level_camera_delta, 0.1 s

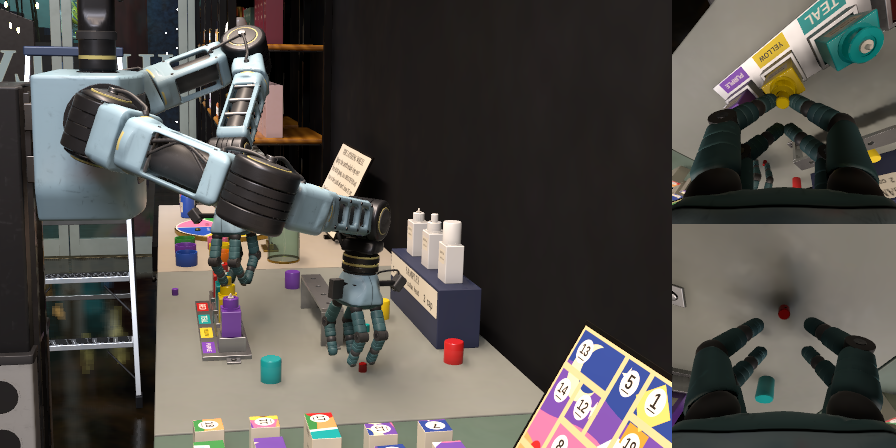R 35 485 1418, -7 100 -4, 53 0 -85, 41, tips 18 -29 131, 19 28 131, -19 29 131, -19 -28 131. L -173 409 1598, 6 100 -5, 41 2 91, 10, tips 19 11 130, 19 -14 131, -19 -7 129, -19 7 129. Base. Camera 523, 0 19 98, 100 -2 0

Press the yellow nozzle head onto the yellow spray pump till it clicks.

R502507501500500500491t500505500i500495500m500495500r500505500 L500501500500500499510t500508500i500493500m500487501r500513501 B500500500
